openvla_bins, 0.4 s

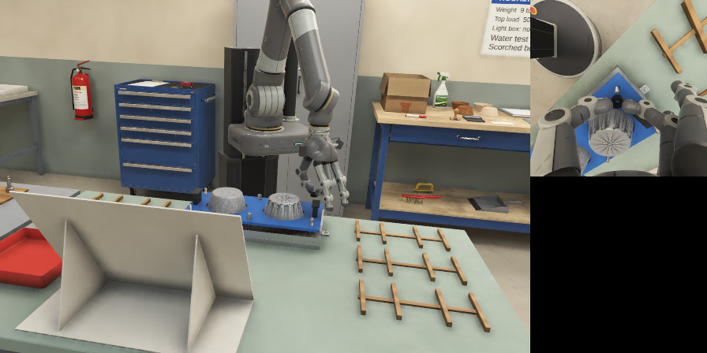R 148 49 1275, -3 95 30, 57 26 -78, 13, tips 0 -21 158, 30 95 176, 0 15 160, -30 96 176. Base. Camera 549, 4 -95 -32

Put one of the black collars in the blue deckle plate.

132 133 133 128 128 128 0 128 128 128 128 128 128 128 128 128 128 128 128 128 128 128
